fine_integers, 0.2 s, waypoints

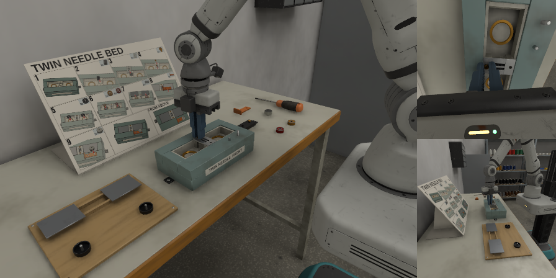R 501 160 874, 0 0 -100, -99 -10 0, 8. Base. Camera 38 640 1229, 58 -65 -49, -76 -65 -4
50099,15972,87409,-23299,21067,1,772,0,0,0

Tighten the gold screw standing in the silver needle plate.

50089,15869,87392,-17070,26375,8,496,2,0,0
